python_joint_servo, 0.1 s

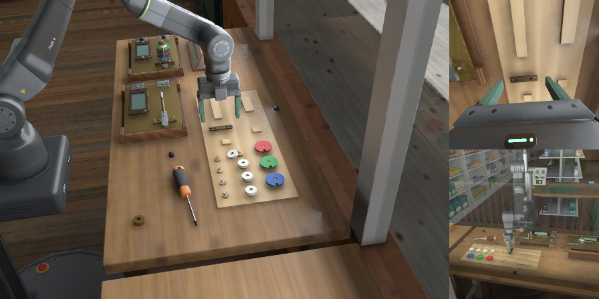R joints -13 48 76 0 55 -76, 618 64 50, 0 0 -100, 100 -1 0, 89. Torso joints 503. Base. Camera 480 -1080 815, 10 79 -61, 99 -16 -4
arm.servo_j([-0.229, 0.845, 1.329, 0.003, 0.968, -1.334])
arm.gripper.move(0.089)
torso.move(0.503)
base.move(0.000, 0.000, 0.000)

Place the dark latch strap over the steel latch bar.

arm.servo_j([-0.226, 0.852, 1.343, 0.000, 0.939, -1.336])
arm.gripper.move(0.083)
